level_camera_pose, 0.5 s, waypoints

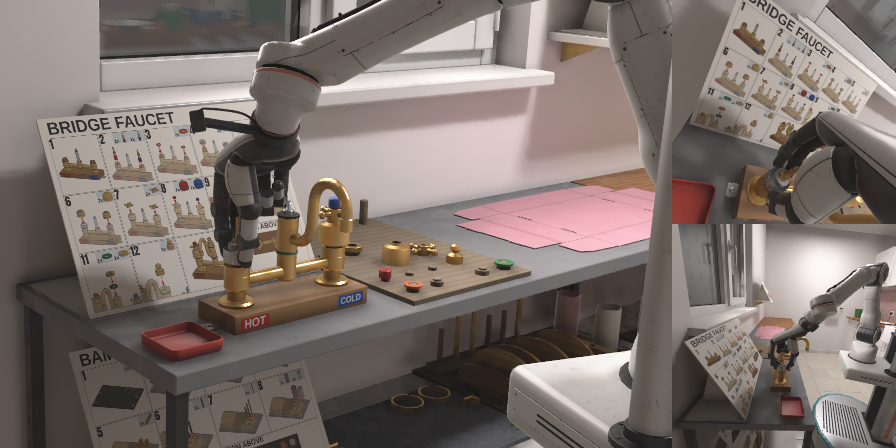R -116 448 1515, 1 100 -1, -35 1 94, 30, tips 22 38 176, 34 92 178, 9 88 178, -14 57 89, -30 56 80. Base. Camera 559, 1 26 97, 100 -4 0
R471612629501600499465501594030t500500500i500500500m500500500r500500500l500500500 B500500500

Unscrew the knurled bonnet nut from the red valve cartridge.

R471612629500600499421500562016t501509498i499492498m500494498r500501493l500502494
